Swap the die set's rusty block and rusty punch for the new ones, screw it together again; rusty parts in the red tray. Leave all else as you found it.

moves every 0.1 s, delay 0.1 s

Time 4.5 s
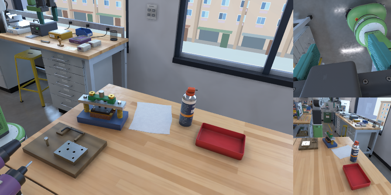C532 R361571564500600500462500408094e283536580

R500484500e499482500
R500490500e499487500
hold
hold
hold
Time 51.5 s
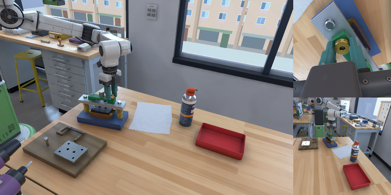C532 R462634464500600500448500415029e425579537

R500500500500438500500e496513497
R500500500500438500500
R500500500500438500500
R500500500500438500500e496514496
R500500500500438500500
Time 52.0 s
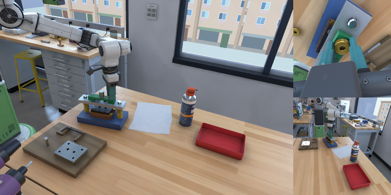C532 R462634463500600500554500416029e423586535

R500500500500437501500
R500500500500441501510e494516494
R500500500500463500507
R500500500500486500500
hold
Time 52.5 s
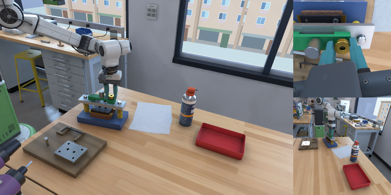C532 R462634463500600500600500498029e421593533

R499499500500504500500e502495503
R499499500500524500500e506482508
R500499500500546500500e508477509
R500500501500558500500
R500500500500561500500e504485506
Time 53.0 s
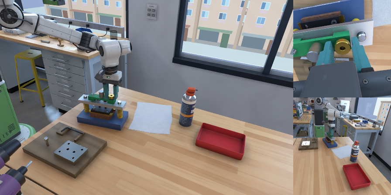C532 R462634463500600500595500468036e423588535

R500499500499561500500
R500499500499560500500e504484504
R499500500500560500500
R500500500500561499500e504485503
R500500499500561500500
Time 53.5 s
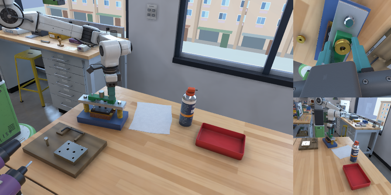C532 R462634464500600500516500401036e425580537

R500499500500561500500
R499499500500561500500e503488502
R500499500499560500500
R500500500500559500500
R500500500500558500500
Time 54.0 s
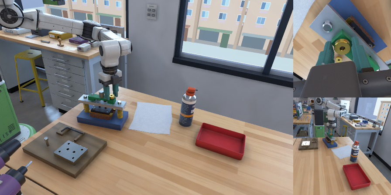C532 R462634463500600500419500441036e427574538

R500500500500559500500
R500500500499560500500
R499499500499561500500
R500499500500561499500e502490501
R500499500500560499500
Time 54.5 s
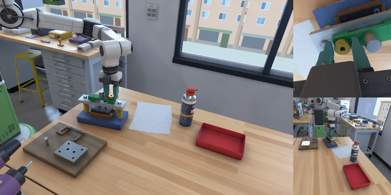C532 R462634463500600500409500543036e427571538

R499500500500560500500e502489501
R500500500499561500500
R500500500500561500487
R500499500500560500500e502493499
R500499500500558500500
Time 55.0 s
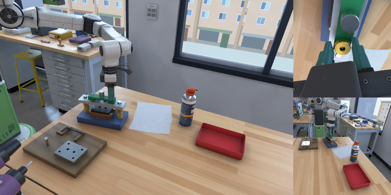C532 R462634464500600500485500599036e428567538

R500500500499539500500
R499500500499516500500
hold
hold
R499499500500500500493
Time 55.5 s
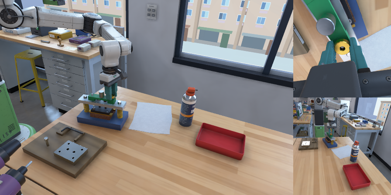C532 R462634463500600500550500586029e429565538

R499499500500500500504
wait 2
R500499500500475500500e500499500
R500499500500450500500
R499499500500438500500
R499499500501438500500e499506500
R499499500500438501500
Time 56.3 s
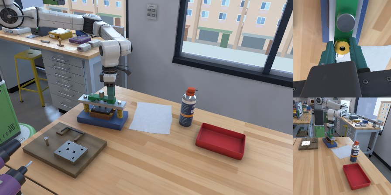C532 R462634464501600500485501599029e428567538

R499499500500438501500e499507499
R499499500500438501500
R500499500501438501500e499507499
R500499500500438501500
R500499500500438500500
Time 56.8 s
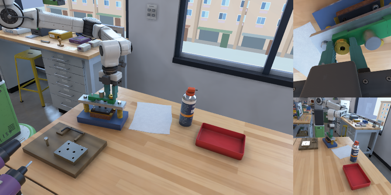C532 R462634464500600500405500530029e427571538

R500499500500437500500e498509498
R500499500500437501500
R500499500500438501500e498509498
R500499500500438501500
R500499500500438500500
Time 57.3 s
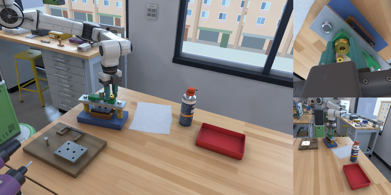C532 R462634464500600500431500427029e426576538

R500499500500438500500e497512497
R500499500500438501500
R500499500500437501500e497512497
R500499500500437500500
R500499500500438500500
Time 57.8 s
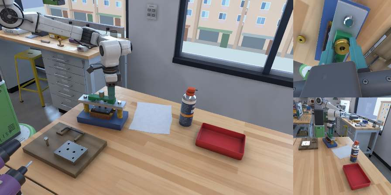C532 R462634463500600500536500407029e424583536

R500499500500438500500e495515495
R500499500500438500500
R500499500500438500500e496514494
R500499500500442500510
R500500500500463500507
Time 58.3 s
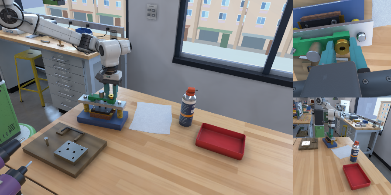C532 R462634464500600500600500491028e421591534

R500500500500485500500
hold
R499500500500504500500
R499499500500525500500e507480508
R500499500500548500500e510472510
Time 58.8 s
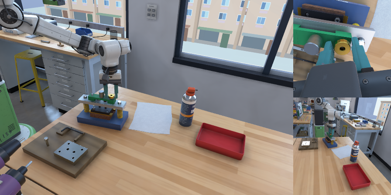C532 R462634463500600500600500508036e421594533

R500499501500560500500
R499500499500562500500e505483505
R500500499500562500500
R500500500500562500500
R500500500499562500500e504486504
